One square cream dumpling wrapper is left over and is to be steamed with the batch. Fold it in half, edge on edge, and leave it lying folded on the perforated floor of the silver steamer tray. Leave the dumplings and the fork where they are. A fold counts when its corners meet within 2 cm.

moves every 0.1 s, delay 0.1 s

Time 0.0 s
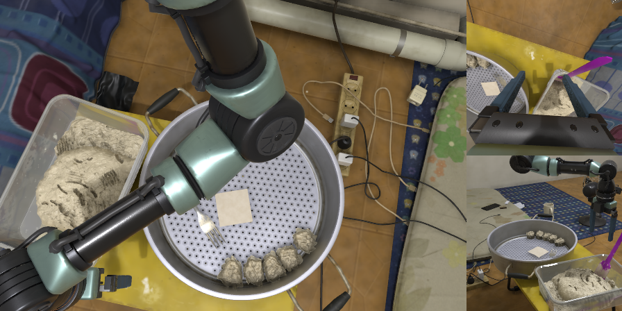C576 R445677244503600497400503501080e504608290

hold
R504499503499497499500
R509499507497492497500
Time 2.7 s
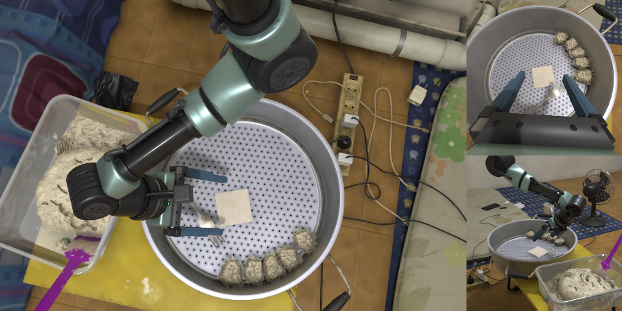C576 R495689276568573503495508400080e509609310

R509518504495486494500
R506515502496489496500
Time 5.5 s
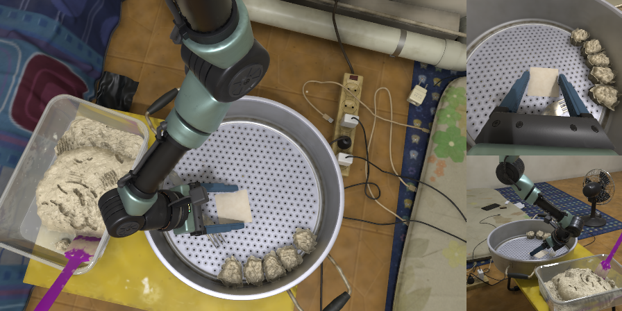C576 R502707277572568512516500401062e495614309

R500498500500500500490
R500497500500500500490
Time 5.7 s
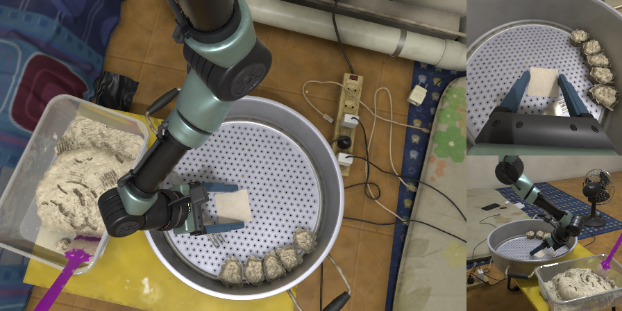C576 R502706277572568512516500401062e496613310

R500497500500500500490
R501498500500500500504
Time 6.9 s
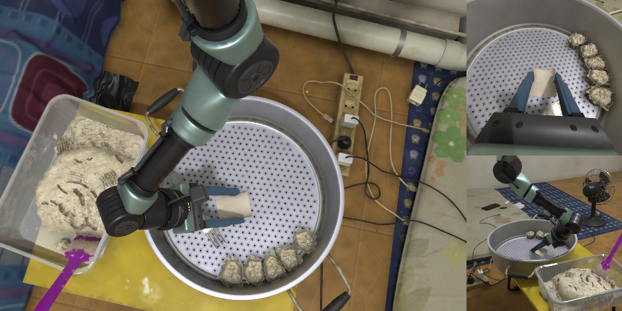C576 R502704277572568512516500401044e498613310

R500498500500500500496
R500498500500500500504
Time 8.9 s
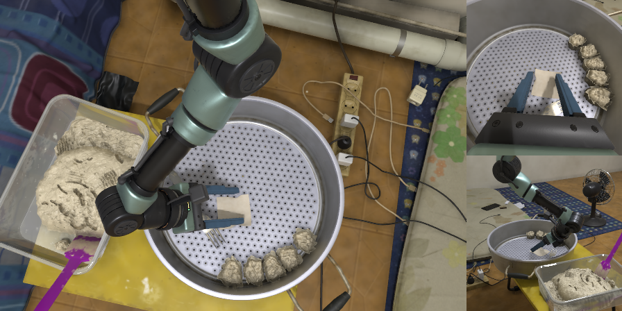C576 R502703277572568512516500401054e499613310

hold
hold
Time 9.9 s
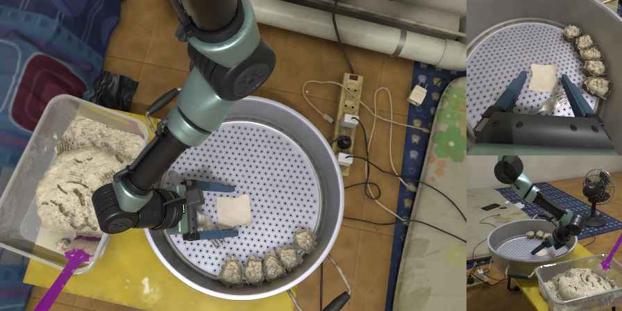C576 R499706275571570506508501400073e497613310

hold
hold
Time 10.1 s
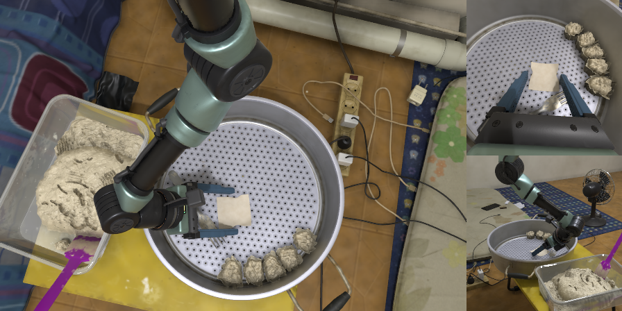C576 R499707275571570506508501400068e496613309

hold
hold
R500501500500500500488
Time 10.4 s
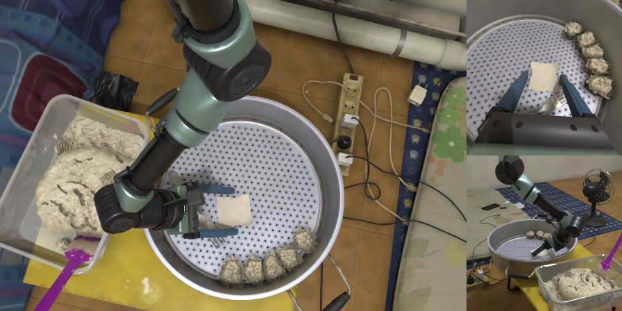C576 R499707275571570506508500400068e496613309

hold
hold
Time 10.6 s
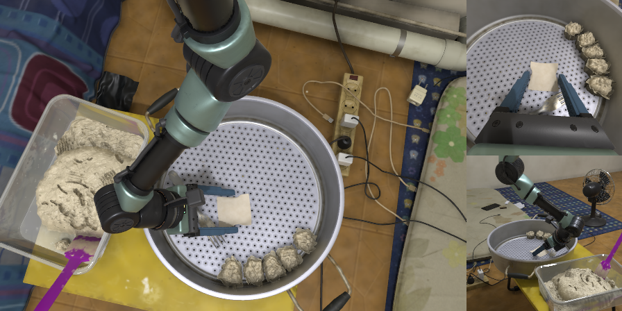C576 R499707275571570506508500400056e496613309

hold
R500499500
R500497500
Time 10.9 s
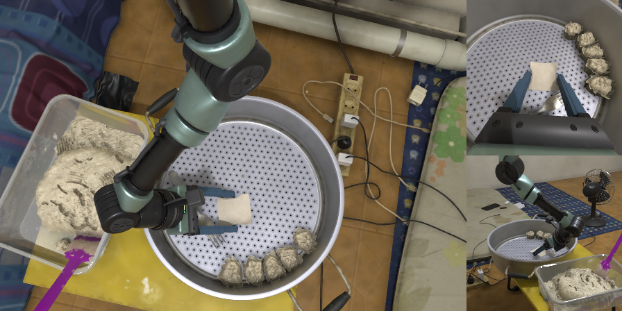C576 R499707275571570506508500400056e496613309

hold
R500498500
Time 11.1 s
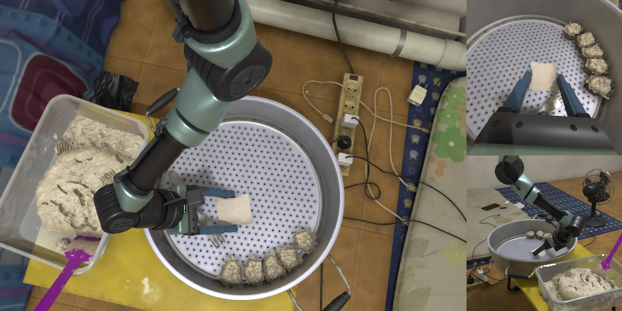C576 R499707275571570506508500400056e496613310

R500498500500500500490
R500497500500500500490
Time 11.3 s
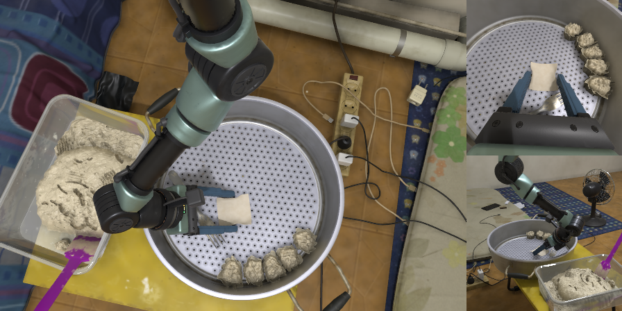C576 R499706275571570506508500400056e497613310

hold
R500499500500500500504
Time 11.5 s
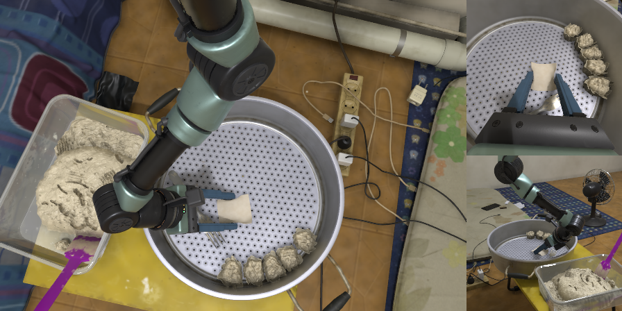C576 R499706275571570506508500400046e497613310

R500499500500500500497
R500499500
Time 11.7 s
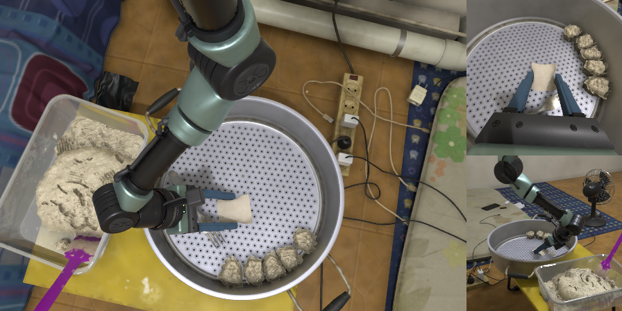C576 R499705275571570506508500400050e497613310

R500499500
hold
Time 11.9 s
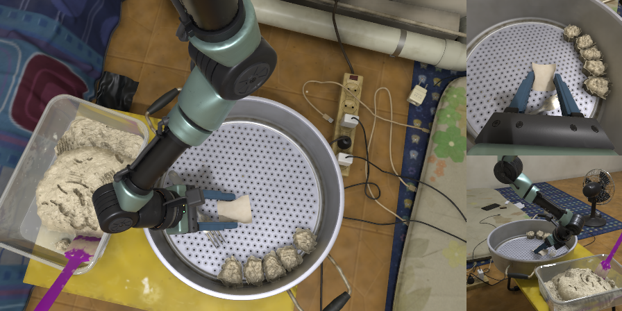C576 R499705275571570506508500400043e498613310

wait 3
R500500500500500500491
hold
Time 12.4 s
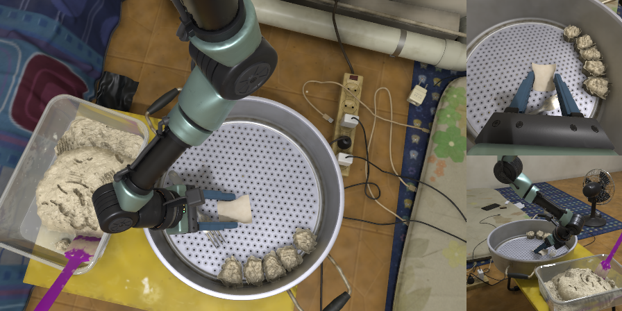C576 R499705275571570506508500400043e498613310

hold
R500500500500500500504
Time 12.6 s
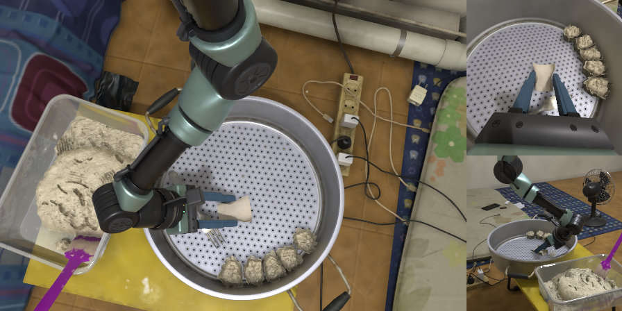C576 R499705275571570506508500400034e498613310

hold
hold
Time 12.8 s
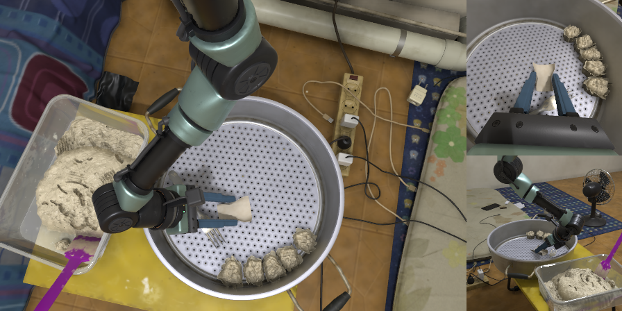C576 R499705275571570506508500400034e498613310

R500499500500500500490
R500499500500500500490
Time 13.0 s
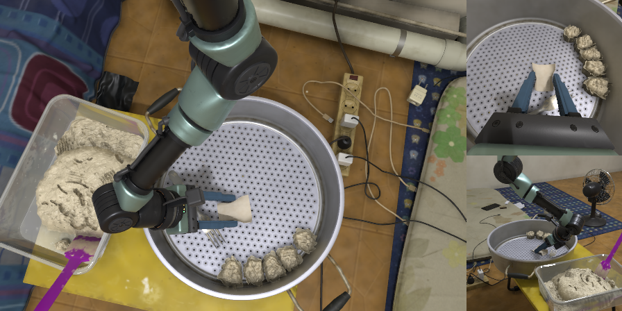C576 R499705275571570506508500400038e498613310

R500500500500500500490
R500500500500500500504
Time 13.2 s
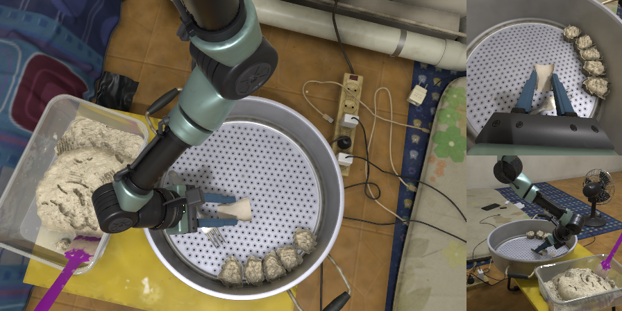C576 R499705275571570506508500400028e498613310

hold
hold
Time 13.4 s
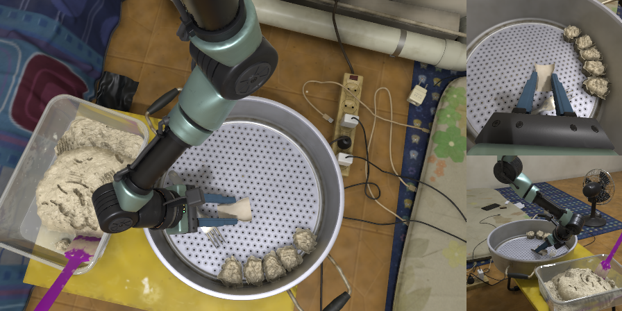C576 R499705275571570506508500400032e498613310

R500500500500500500490
R500500500500500500490
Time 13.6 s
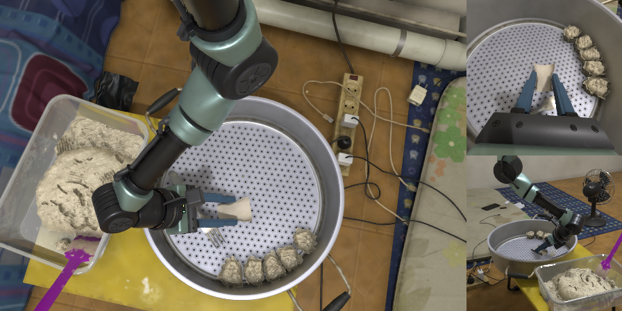C576 R499705275571570506508500400032e498613310

Re502500497
R500500500500500500504
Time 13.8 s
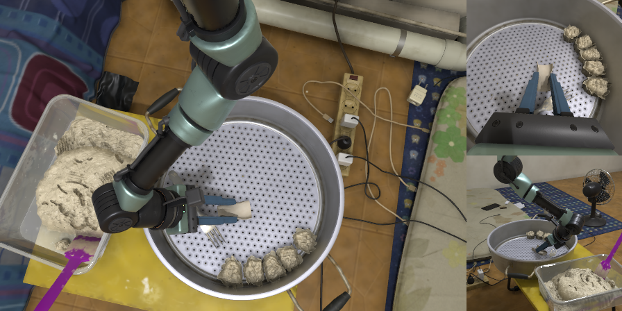C576 R499705275571570506508500400022e498613310

hold
hold
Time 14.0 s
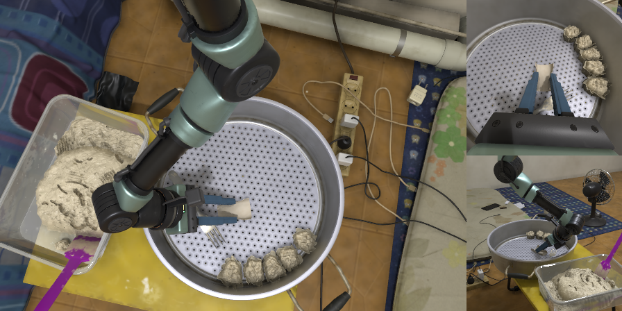C576 R499705275571570506508500400026e498613309

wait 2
R500498500
R500497500500500499490
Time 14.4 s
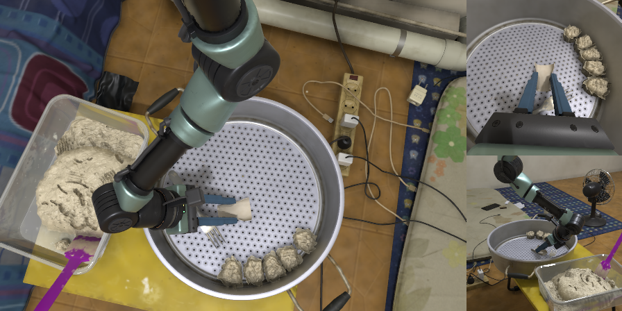C576 R499705275571570506508500400026e498613309

R500498500500500499490
R500499500500500500490
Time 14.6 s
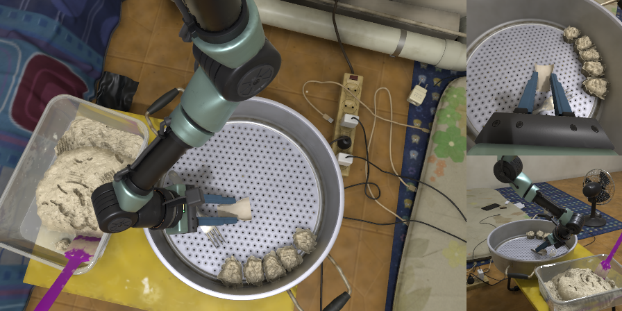C576 R499704275572570506508500400025e499613309

R500499500500500500504
R500499500
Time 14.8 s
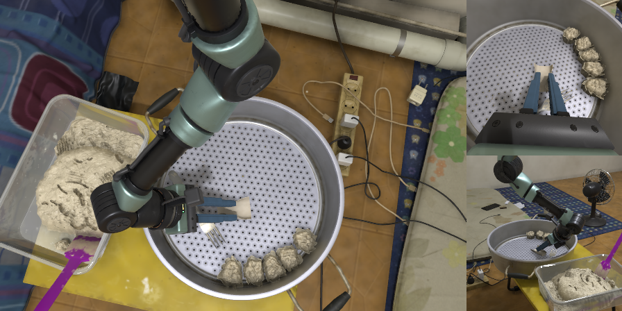C576 R499704275572570506508500400015e499613309

hold
R500500500500500500491
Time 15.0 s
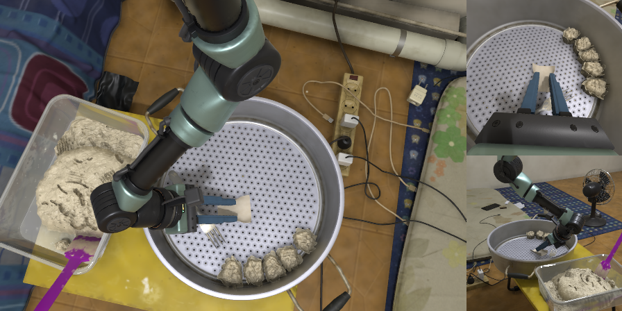C576 R499703275572569506508500400020e499613309

hold
R500499500
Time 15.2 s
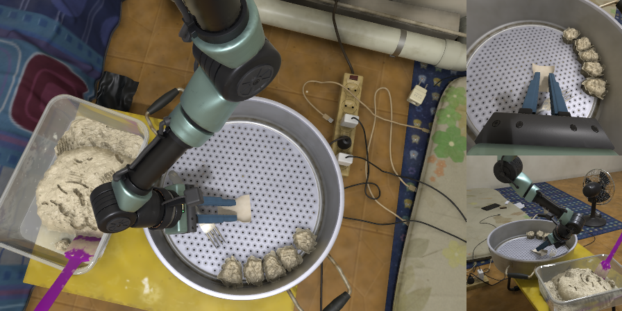C576 R499703275572569506508500400011e499613309

hold
hold
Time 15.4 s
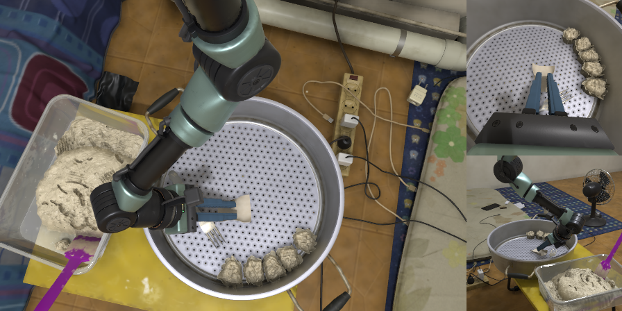C576 R499703275572569506508500400011e499613309

hold
R500499500500500500540
R501499501500500500540
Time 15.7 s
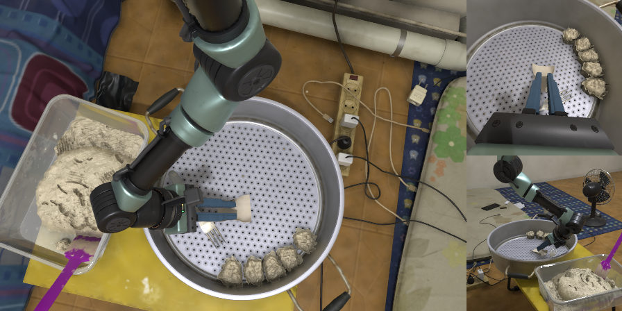C576 R499703275572569506508500400011e499613309

R502499502500500500540
R503501501500500499537
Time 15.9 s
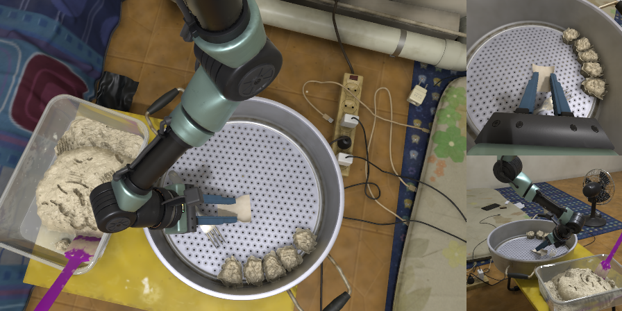C576 R499703275572569506508500400031e499613309

R505505501
R506508501500500499500
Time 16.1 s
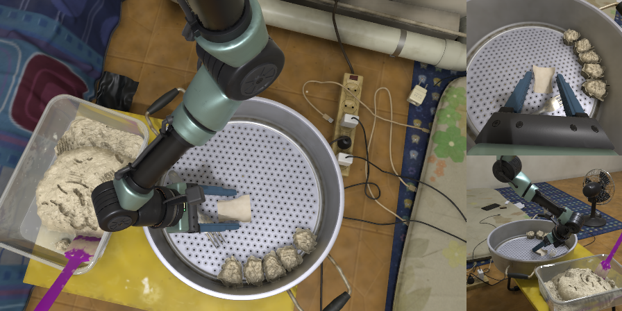C576 R500703275572569506508500400060e500613310

R505509500500500499494
R502509500
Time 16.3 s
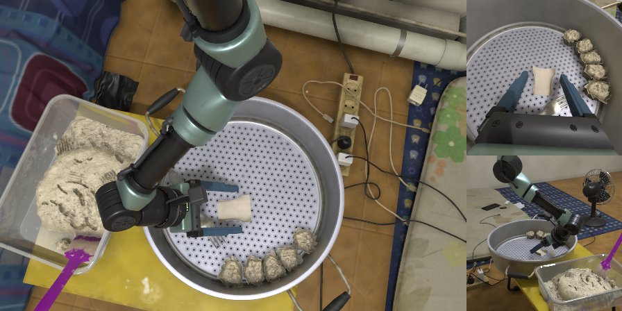C576 R501705275573568506508500400068e499613309

hold
R500501500
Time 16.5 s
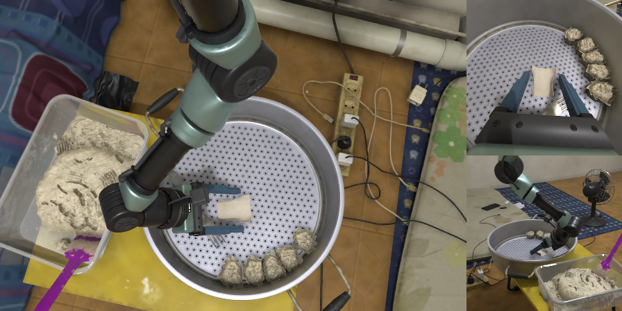C576 R502707275573568506508500400062e497613309

hold
hold
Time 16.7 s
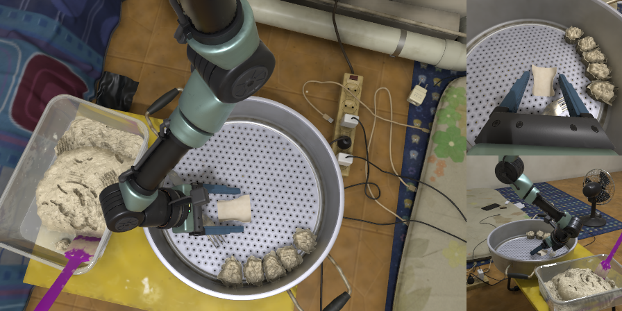C576 R502707275573568506508500400062e497613309

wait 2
R500500500500500500482
hold
